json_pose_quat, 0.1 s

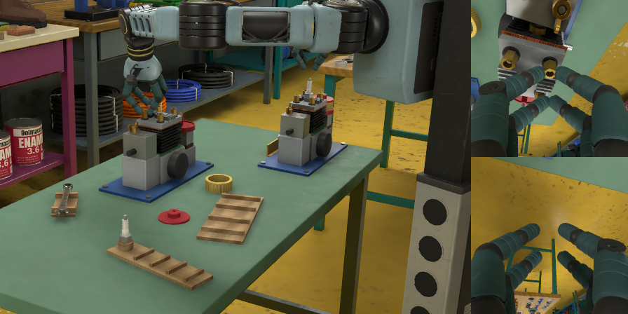R 547 -247 220, 16 -25 -96, 84 54 0, 19, tips 19 -18 131, 19 17 131, -19 17 131, -19 -17 131. L 547 350 185, 16 -24 -96, 84 55 0, 8, tips 19 13 130, 19 -12 131, -19 -7 128, -19 6 128. Base. Camera -837 1414 648, 67 -67 -32, -69 -72 3
{"right": {"position": [0.547, -0.247, 0.220], "rotation": [0.131, 0.475, 0.867, -0.073], "gripper": 0.019, "thumb": [0.019, -0.018, 0.131], "index": [0.019, 0.017, 0.131], "middle": [-0.019, 0.017, 0.131], "ring": [-0.019, -0.017, 0.131]}, "left": {"position": [0.547, 0.350, 0.185], "rotation": [0.127, 0.469, 0.871, -0.071], "gripper": 0.008, "thumb": [0.019, 0.013, 0.130], "index": [0.019, -0.012, 0.131], "middle": [-0.019, -0.007, 0.128], "ring": [-0.019, 0.006, 0.128]}, "base": [0.000, 0.000, 0.000]}

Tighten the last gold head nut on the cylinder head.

{"right": {"gripper": 0.018}, "left": {"position": [0.538, 0.347, 0.185], "rotation": [0.100, 0.709, 0.690, -0.107], "gripper": 0.000, "thumb": [0.019, 0.005, 0.127], "index": [0.019, 0.001, 0.126], "middle": [-0.019, -0.001, 0.126], "ring": [-0.019, 0.000, 0.126]}}
